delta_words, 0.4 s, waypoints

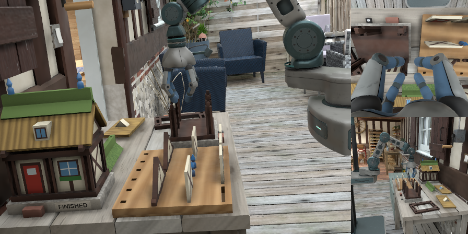R -7 276 1303, -1 100 0, -76 0 -65, 38, tips 0 -29 157, 28 0 158, 0 28 157, -28 0 157. Base. Camera 460, -2 25 97, 100 10 0

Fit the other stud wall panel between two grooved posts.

R right 64 down 23 near 137 cw 1 close 1t500500500i500500500m500500500r500500500 B500500500
